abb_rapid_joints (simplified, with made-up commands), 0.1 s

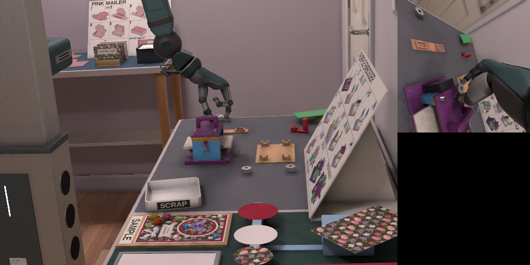R joints 80 47 122 -29 -29, 145 -493 96, -27 -16 -95, 54 -84 -1, 16, tips 15 25 124, 15 68 125, 6 43 74. Torso joints 755. Base. Camera -1553 -800 591, 93 20 -30, 19 -98 -8
MoveAbsJ [79.9,47.3,121.9,-29.1,-29.2], v10, fine, tool0;
g_MoveTo 16.3;
Set_thumb [15.1,24.6,124.4];
Set_index [15.2,68.4,125.1];
Set_middle [6.2,43.3,74.2];
Set_torso [754.7];
Set_base [0.0,0.0,0.0];

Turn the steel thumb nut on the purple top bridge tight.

MoveAbsJ [79.8,47.3,122.2,-29.9,-29.9], v40, fine, tool0;
g_MoveTo 9.5;
Set_thumb [15.2,29.5,124.4];
Set_index [15.2,64.5,125.1];
Set_middle [6.0,43.6,74.1];
